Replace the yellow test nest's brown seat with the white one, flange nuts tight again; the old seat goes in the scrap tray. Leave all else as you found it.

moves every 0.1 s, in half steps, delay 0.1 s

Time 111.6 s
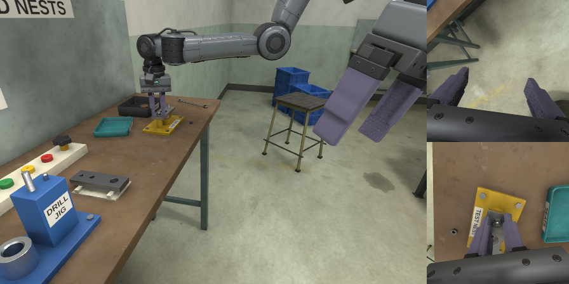C528 R457576448500600500415501448022e546515445 L542531316470595508583521551094e633521331

R500500500498394500500
R500500500500392500500
R498500500500392500500
R498500502498392500500
R500498500498392500500
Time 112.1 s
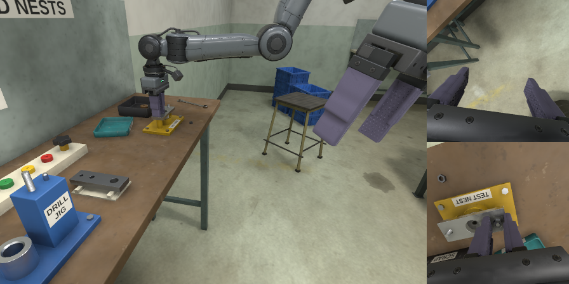C528 R457576449500600500502500400022e547516447 L542531316470595508583522551094e633521331

R500500498500392500500
R500500500500392500500
R500500500500392500500e483492511
R500500500500392500500
R500498502500392500500
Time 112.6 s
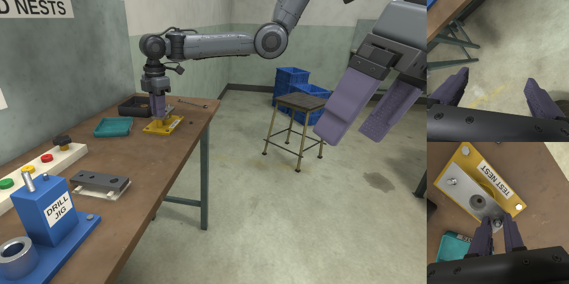C528 R457576448499600501582501443022e544514449 L542531316470595508583522551094e633521331

R500500500498392498500
R500500500498392498500
R498500500500392500500
R500500500500392500500
R500500500500392500500e478484522
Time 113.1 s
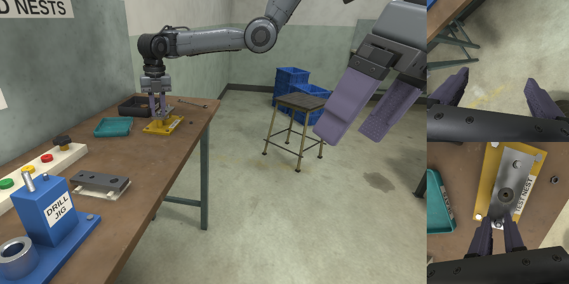C528 R457576449500600500590500543022e537510455 L542531316470595508583521551094e633521331

R500500500500392500500e489492511
R502500498500392498500e496498500
R502500498498394500500e500500496
R500500500498402500478e502500498
R500500502500438500500
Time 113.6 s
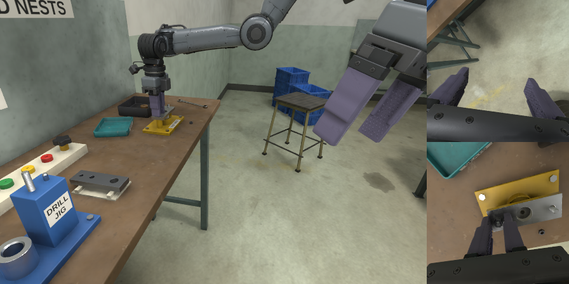C528 R457575448500600500506500600022e536510456 L542531316470595508583522551094e633521331

R500500500500478500500
R500500500500496500500
R500500500
hold
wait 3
R500500500500546500500e517512483
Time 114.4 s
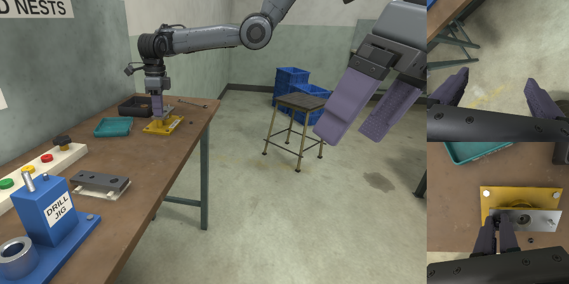C528 R457575448500600500506500600012e535509456 L542531316470595508583521551094e633521331

R500500500500592500500
R500500500500606500500
R500500500500608500500
R500500500500610500500
R500500500500608500500
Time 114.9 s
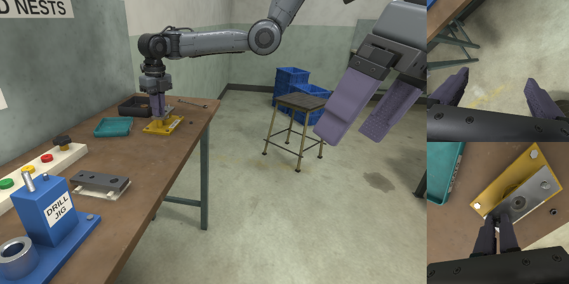C528 R457575448500600500583500556012e543513450 L542531316471595508583521551094e633521331

R500500500500608500500
R498500500500608500500
R498500500500608500500
R498500500500606500500
R498500500500606500500
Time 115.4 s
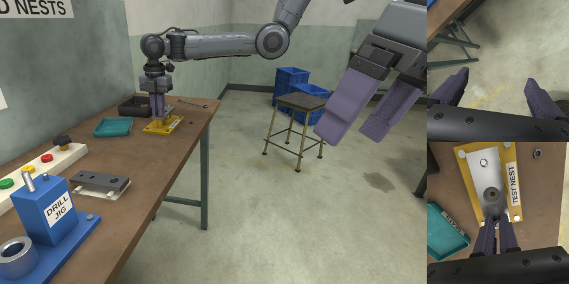C528 R457576448500600500590500457012e547515447 L542531316471595508583521551094e633521331

R498500500500608502500
R498500500500608502500
R498500500500606500500
R498500500500606500500
R498500500500606500500
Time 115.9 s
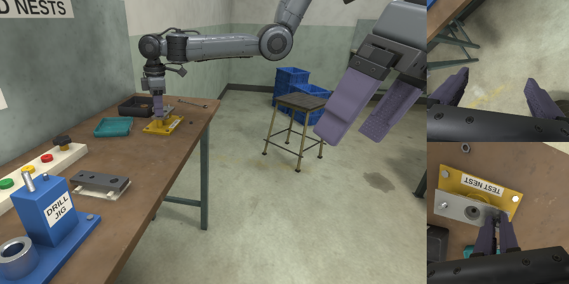C528 R457576448500600500499500400012e548516446 L542531316470595508583522551094e633521331

R498500500500606500500
R498500500500606500500
R498500500500608500500
R498500500500608500500
R498500500500606500500
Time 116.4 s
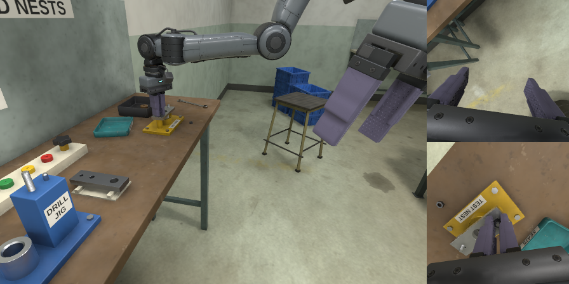C528 R457576448500600500419500442012e544515444 L542531316470595508583522551094e633521331

R498500502500606500500
R498500502500606500500
R498500502500606500500e466482476
R498500502500608500500
R498500500500606500500e472482474
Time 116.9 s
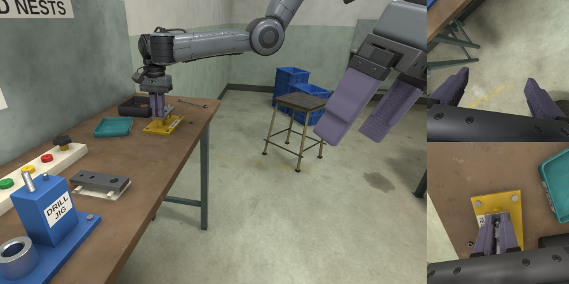C528 R457576448500600500408500539012e537511438 L542531316470595508583522551094e633521331

R500500500500606500500e487490487
R500500500500606500500e498498498
R500500502500606500500e498500500
R500500502500598500510e498498498
R500500500500562500500
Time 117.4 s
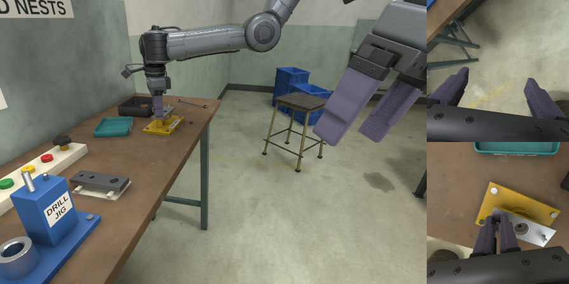C528 R457576448500600500484500599012e535509436 L542531316470595508583522551094e633521331

R500500500500522500500
hold
hold
hold
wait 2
R500500500500454500500
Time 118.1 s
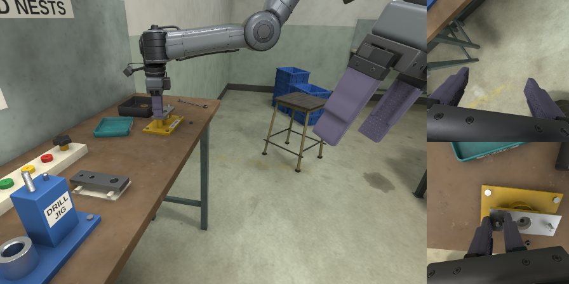C528 R457576448500600500493500600022e535509436 L542531316470595508583521551094e633521331

R500500500500406500500e528520530
R502502502500392500500
R500500502500392500500
R498498500500392500500
R500500500500392500500
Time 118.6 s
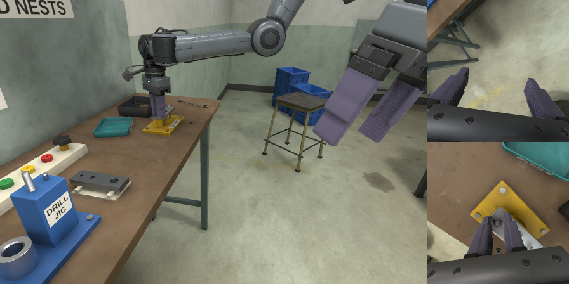C528 R457576449501600500419500559022e542513443 L542531316470595508583521551094e633521331

R500502500498392500500
R500500498498392500500
R500500500500392502500
R500500500500392502500
R500500500498392500500
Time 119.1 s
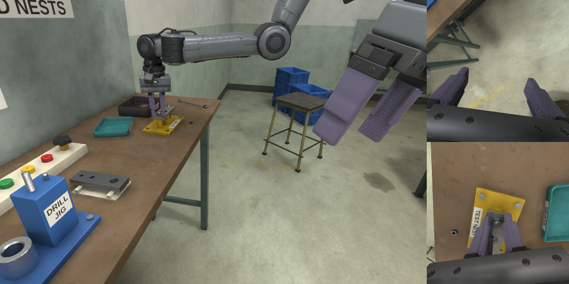C528 R457576448500600501414500450022e547516445 L542531316470595508583521551094e633521331

R500500500500392500500
R500500500500392500500
R500500500500392500500
R498500500500394500500
R498500500500394500500
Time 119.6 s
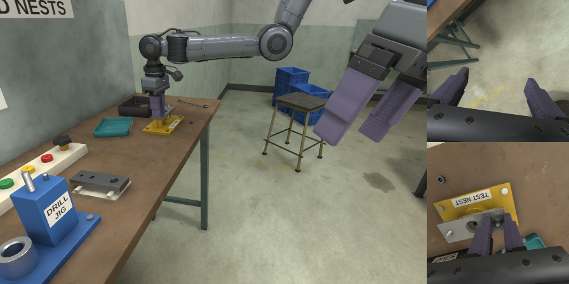C528 R457576448500600500490500401022e548516447 L542531316470595508583521551094e633521331

R500500500500392500500
R500500500500392500500
R500500500500392498500
R500498500500392498500
R500498500498392500500
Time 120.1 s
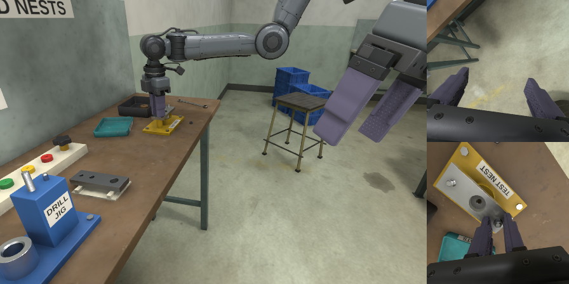C528 R457576448500600500581500441022e545515449 L542531316470595508583521551094e633521331

R502502500498392500500e475486518
R500500500500392500500
R498498500500392500500
R500500500500392500500
R500500500500392500500e476484524
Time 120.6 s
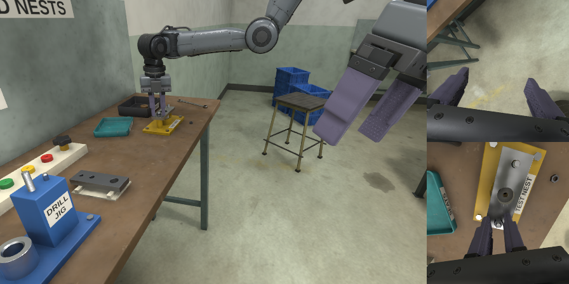C528 R457576448500600500586500550022e537510455 L542531316470595508583522551094e633521331

R500500500500392498500e487492509
R502500498500392498500e496498498
R502500498498394500500e500502498
R500500500500400500478e500500502
R498500502500438500500
